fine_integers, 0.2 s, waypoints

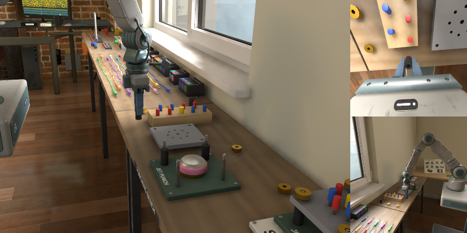R 495 145 58, 1 0 -100, 3 -100 0, 18. Base. Camera 327 -883 428, 25 90 -35, 96 -26 2
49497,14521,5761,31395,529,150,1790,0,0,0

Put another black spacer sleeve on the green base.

49760,9157,7102,31378,535,128,0,-4,0,-3
